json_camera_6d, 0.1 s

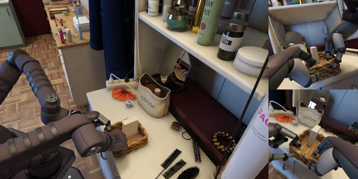R -93 239 792, -18 59 79, 84 -33 44, 0, tips 15 34 139, 15 53 140, 7 38 65, -9 37 57, -23 35 52. L -129 202 844, 61 74 28, -77 64 0, 7, tips 16 -31 139, 24 -56 140, 7 -50 140, -9 -36 58, -22 -35 53. Camera 724, 1 -78 -62
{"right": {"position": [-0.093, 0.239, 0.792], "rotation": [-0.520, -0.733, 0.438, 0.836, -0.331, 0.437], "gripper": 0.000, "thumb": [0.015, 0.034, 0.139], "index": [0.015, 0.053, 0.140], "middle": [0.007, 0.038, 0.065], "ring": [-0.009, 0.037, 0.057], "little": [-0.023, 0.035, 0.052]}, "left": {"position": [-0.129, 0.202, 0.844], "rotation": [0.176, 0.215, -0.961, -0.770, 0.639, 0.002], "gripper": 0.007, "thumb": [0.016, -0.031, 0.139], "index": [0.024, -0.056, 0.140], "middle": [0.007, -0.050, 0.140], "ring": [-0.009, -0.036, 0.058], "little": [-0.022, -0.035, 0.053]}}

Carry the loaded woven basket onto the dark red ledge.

{"right": {"position": [-0.093, 0.225, 0.781], "rotation": [-0.520, -0.733, 0.439, 0.836, -0.331, 0.438], "gripper": 0.000, "thumb": [0.018, 0.061, 0.127], "index": [0.020, 0.024, 0.124], "middle": [0.007, 0.038, 0.065], "ring": [-0.009, 0.037, 0.057], "little": [-0.023, 0.035, 0.052]}, "left": {"position": [-0.129, 0.187, 0.833], "rotation": [0.176, 0.214, -0.961, -0.766, 0.643, 0.003], "gripper": 0.000, "thumb": [0.016, -0.050, 0.133], "index": [0.022, -0.046, 0.136], "middle": [0.006, -0.040, 0.134], "ring": [-0.009, -0.035, 0.059], "little": [-0.022, -0.035, 0.052]}}
